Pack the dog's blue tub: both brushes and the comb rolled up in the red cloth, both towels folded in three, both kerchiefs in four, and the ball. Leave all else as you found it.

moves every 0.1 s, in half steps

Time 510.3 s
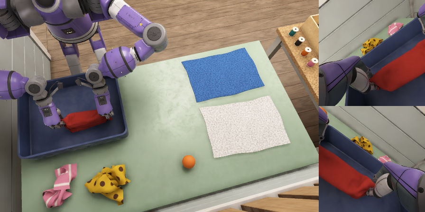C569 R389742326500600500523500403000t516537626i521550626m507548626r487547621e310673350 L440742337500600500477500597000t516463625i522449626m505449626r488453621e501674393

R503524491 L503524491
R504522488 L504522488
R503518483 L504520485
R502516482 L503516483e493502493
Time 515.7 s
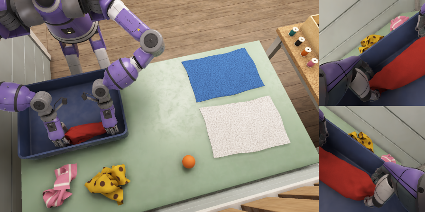C569 R391751312500600500523500403044t515517624i521576625m504577625r487576622e315677348 L444751325500600500477500597044t515483625i521424625m504423625r488424622e498678390

R496472501 L501472502
R498470501 L501472502
R499468503e497476499 L501468502
R499454503 L501452504
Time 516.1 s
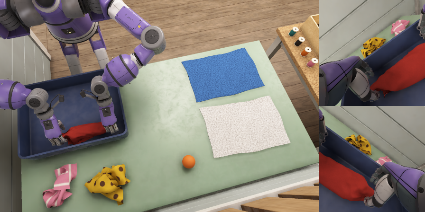C569 R391744313500600500523500403044t515517624i521576625m504577625r487576622e313674348 L444745325500600500477500597044t515483625i521424625m504423625r488424622e499675390

R498440504 L499440506
R497434507 L497434507e506462506
R499432506 L497432507e507460507
R499434506 L498434508e504464507
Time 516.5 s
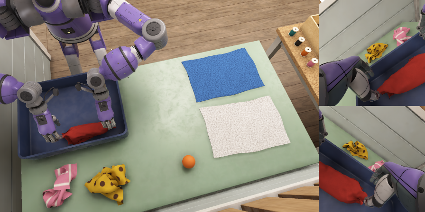C569 R390731314500600499523500403044t515517624i521576625m504577625r487576622e311667349 L444731326500600500477500597044t515483625i521424625m504423625r488424622e501667392

R499438506 L498438508e506470508
R499462503 L501462504e499480503
hold
R500500500
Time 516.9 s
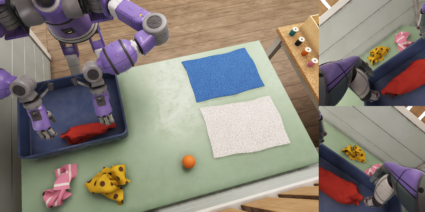C569 R390722315500600500523500403044t515517624i521576625m504577625r487576622e310662350 L444722328500600500477500597044t515483625i521424625m504423625r488424622e501663393

hold
hold
B500501500
B500503500
L500500500 B499505500
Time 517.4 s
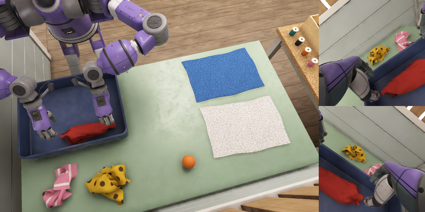C569 R390722315500600500523500403044t515517624i521576625m504577625r487576622e310662350 L444722328500600500477500597044t515483625i521424625m504423625r488424622e502663393

B499506500
B499508500
B498511500
B498513500
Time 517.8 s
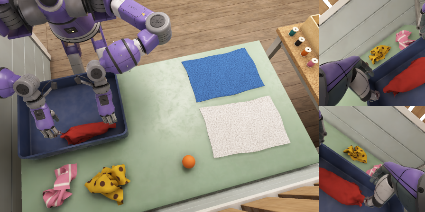C569 R394722316500600500523500403044t515517624i521576625m504577625r487576622e313662352 L447722329500600500477500597044t515483625i521424625m504423625r488424622e505663395

B498514500
B498516500
B498518500
B497519500
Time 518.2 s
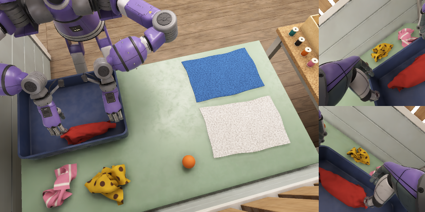C569 R400722319500600500523500403044t515517624i521576625m504577625r487576622e320662354 L454722331500600500477500597044t515483625i521424625m504423625r488424622e512663397

B497521500
B497522500
B496525500
B496526500
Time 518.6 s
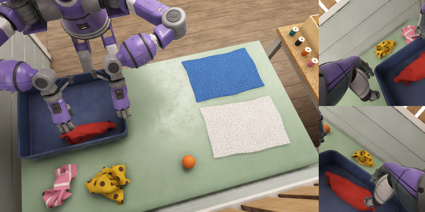C569 R409722323500600500523500403044t515517624i521576625m504577625r487576622e329662358 L463722335500600500477500597044t515483625i521424625m504423625r488424622e521663401

B496528500
B496528500
B496530500
B496532500
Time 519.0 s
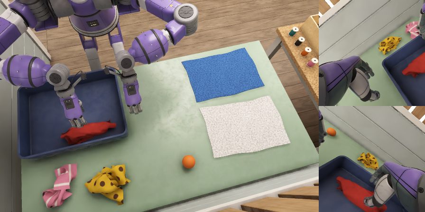C569 R421722327500600500523500403044t515517624i521576625m504577625r487576622e341662362 L475722340500600500477500597044t515483625i521424625m504423625r488424622e533663405

B495533500
B495533500
B495535500
B495536500
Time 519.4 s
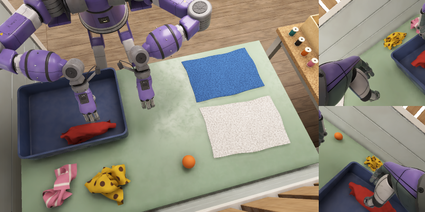C569 R435722333500600500523500403044t515517624i521576625m504577625r487576622e355662368 L489722345500600500477500597044t515483625i521424625m504423625r488424622e546663411

B495537501
B495537501
B494538500
B494539500
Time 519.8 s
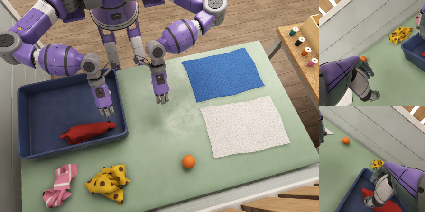C569 R450722339500600500523500403044t515517624i521576625m504577625r487576622e370662374 L504722352500600500477500597044t515483625i521424625m504423625r488424622e562663417

B494540500
B494540500
B494540500
B495540500
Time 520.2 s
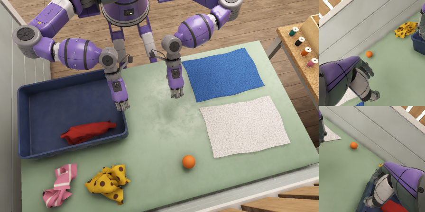C569 R467722346500600500523500403044t515517624i521576625m504577625r487576622e387662381 L521722358500600500477500597044t515483625i521424625m504423625r488424622e578663424

B495541500
B494542500
B494540500
B494540500
